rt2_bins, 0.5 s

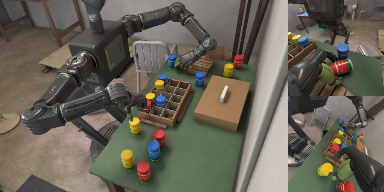R 335 -258 117, 0 0 -100, 4 100 0, 55, tips 15 11 125, 24 82 125, 6 82 125, -10 40 66, -21 39 59. L 362 284 28, -36 35 -87, 69 72 1, 60, tips 15 -9 125, 24 -84 126, 7 -84 125, -10 -40 66, -21 -39 60. Base. Camera 750 -857 821, -39 65 -65, 89 44 -10

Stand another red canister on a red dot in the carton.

0 128 128 128 128 128 128 108 128 128 128 128 128 128 128 128 128 128 128 128 128 128 128 128 128 128 128 128 128 132 128 122 128 128 134 128 128 135 128 128 128 128 128 128 128 128 128 128
